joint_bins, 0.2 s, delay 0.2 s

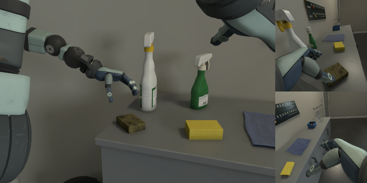R joints 162 -14 -95 127 -78 -16 58, 361 -404 300, 67 47 -58, 42 -88 -22, 81, tips 13 -10 103, 18 89 104, 3 90 105, -11 90 102. L joints 116 45 62 110 17 0 -27, 528 34 96, -8 -64 -77, -94 30 -15, 77, tips 13 5 104, 18 -84 106, 3 -85 105, -10 -85 102. Torso joints 638. Camera 24 -517 345, 68 66 -30, 69 -72 0

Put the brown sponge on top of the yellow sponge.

128 128 128 128 128 128 128 255 128 128 128 128 128 128 128 128 128 128 128 128 126 126 127 127 126 130 128 242 128 128 128 128 128 128 128 128 128 128 128 128 128
